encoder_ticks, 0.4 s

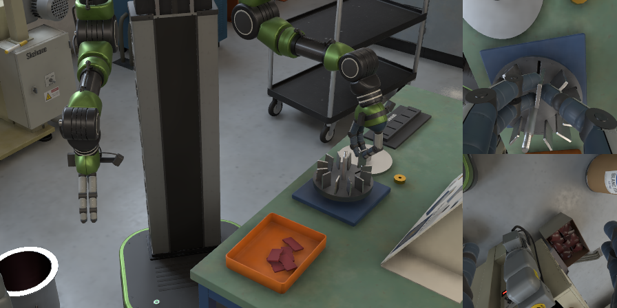R joints 10 -7 92 -3 -109 -5, 398 -282 73, 27 -5 -96, 96 -9 27, 126, tips 0 -75 146, 12 74 147, -12 74 147. L joints 34 -10 103 6 -58 168, 387 416 124, -9 -3 -100, 91 40 -9, 0, tips 0 8 145, 12 -7 146, -12 -8 146. Torso joints 810. Base. Camera 1739 -213 1084, -82 17 -55, 21 98 0
2162,1969,3094,2012,807,1996,126,0,-75,146,12,74,147,-12,74,147,2431,1931,3217,2120,1386,3964,0,0,8,145,12,-7,146,-12,-8,146,810,0,0,2048

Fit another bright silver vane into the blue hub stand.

2162,1969,3094,2012,807,1996,126,0,-75,146,12,74,147,-12,74,147,2435,1928,3210,2109,1381,3981,0,0,-6,138,12,5,141,-12,4,141,810,0,0,2048
